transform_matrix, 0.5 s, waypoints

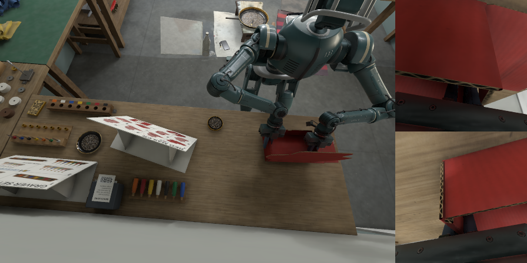R 470 -126 35, 54 2 -84, -4 100 0, 9. L 489 108 19, 52 3 -85, -3 100 2, 12. Base. Camera 773 -484 906, -38 -1 -93, -7 100 2
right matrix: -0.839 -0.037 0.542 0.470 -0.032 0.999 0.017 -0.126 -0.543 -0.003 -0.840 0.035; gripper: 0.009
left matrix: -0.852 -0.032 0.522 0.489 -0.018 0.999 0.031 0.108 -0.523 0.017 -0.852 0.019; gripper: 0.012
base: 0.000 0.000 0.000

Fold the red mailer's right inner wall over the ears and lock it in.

right matrix: -0.838 -0.041 0.544 0.470 -0.031 0.999 0.028 -0.123 -0.545 0.006 -0.839 0.035; gripper: 0.006
left matrix: -0.851 -0.030 0.524 0.489 -0.020 0.999 0.024 0.109 -0.524 0.010 -0.852 0.023; gripper: 0.016
